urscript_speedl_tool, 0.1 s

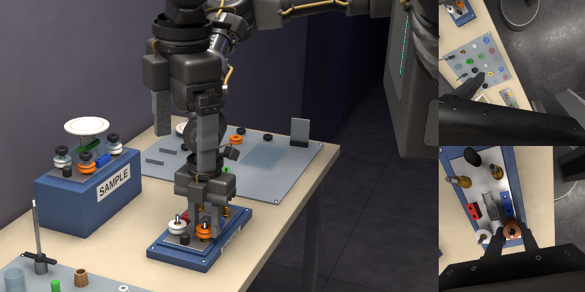R -20 679 1129, 0 100 0, 91 0 -41, 34. L -40 328 748, 0 100 0, 49 0 -87, 110. Camera 728, 1 41 91, 100 -1 0

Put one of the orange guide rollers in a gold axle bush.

speedl(in_tool([0.000, 0.004, 0.020, 0.00, 0.00, 0.00]), a=5) # right
rq_move(196) # right
speedl(in_tool([0.000, 0.000, 0.000, 0.00, 0.00, 0.00]), a=5) # left
rq_move(0) # left
